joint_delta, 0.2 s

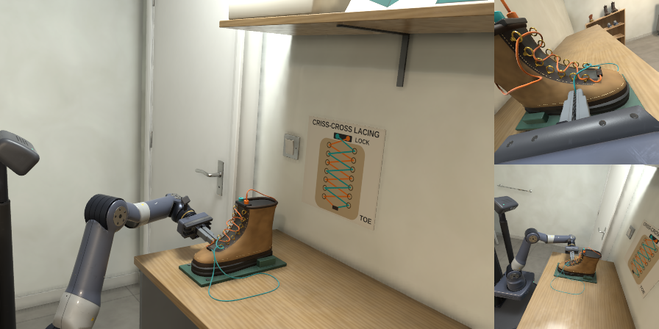R joints -31 31 65 -71 106 105, 529 45 80, 20 -94 -28, -98 -19 -6, 3. Torso joints 172. Base. Camera -205 -1167 642, 56 80 -21, 83 -56 6

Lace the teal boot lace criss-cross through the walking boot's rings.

R483480512500486453497 B500500500
